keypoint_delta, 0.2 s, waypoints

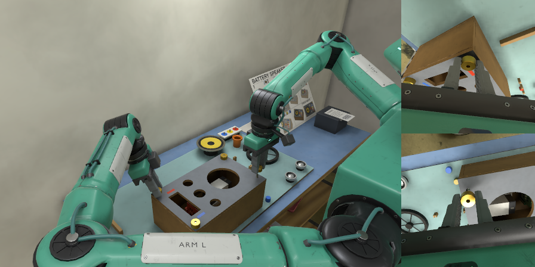R 175 547 719, 0 100 0, -73 0 -69, 23. L -122 567 642, 34 94 2, -6 0 100, 23. Base. Camera 716, 0 51 86, 100 0 0

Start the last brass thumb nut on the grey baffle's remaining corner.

R500515499483500485516499516 L499502500502500477499500523 B500500500
